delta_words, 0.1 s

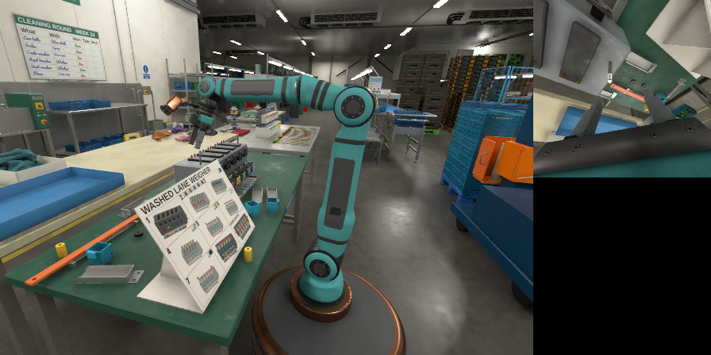R -288 233 1020, -32 93 -19, 52 0 -85, 72. Base. Camera 531, 1 34 94, 100 -2 0

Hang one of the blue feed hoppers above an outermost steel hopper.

R left 43 down 2 near 67 tipaway 1 ccw 9 tipright 2 B500500500
